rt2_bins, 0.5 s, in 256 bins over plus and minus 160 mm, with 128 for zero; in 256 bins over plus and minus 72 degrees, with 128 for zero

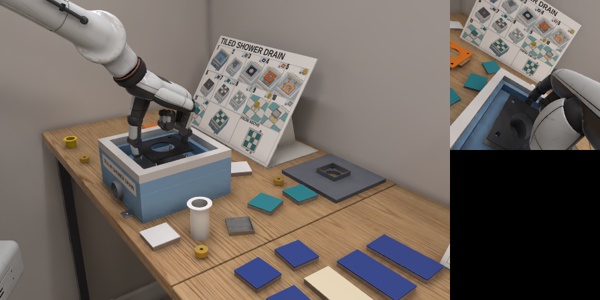R 399 -357 112, 11 7 -99, 55 -84 1, 68, tips 21 6 177, 22 126 178, 9 64 89, -15 61 79, -31 60 72. Base. Camera -486 -464 492, 91 -4 -41, -3 -100 1

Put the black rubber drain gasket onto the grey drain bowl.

0 128 128 119 128 128 128 157 128 128 128 128 128 128 128 128 128 128 128 128 128 128 128 128 128 128
